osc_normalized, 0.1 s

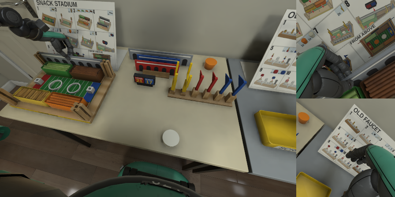R 402 -412 285, 0 0 -100, 100 2 0, 96, tips 15 -12 123, 21 106 124, 4 106 125, -13 107 122, -28 104 102. L 525 502 109, -8 -5 -100, -100 5 8, 1, tips 15 -39 125, 21 -56 124, 4 -55 122, -10 -40 66, -21 -39 59. Base. Head 13 48. Camera 139 18 461, 54 15 -83, 22 -97 -3

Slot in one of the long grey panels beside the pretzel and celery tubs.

[0.000, 0.000, 0.000, 0.000, 0.000, 0.000, -1.00, 0.000, 0.000, 0.000, 0.000, 0.000, 0.000, 0.000, 0.000, 0.000, 0.000, 0.000, 0.000, 0.000, 0.000, 0.000, 0.001, 0.000, -0.048, 0.001, -0.005, -0.007, 1.00, 0.000, 0.000, 0.000, 0.000, 0.000, 0.000, 0.000, 0.000, 0.000, 0.000, 0.000, 0.000, 0.000, 0.000, 0.000, 0.000, 0.000, 0.000, 0.000, 0.000]
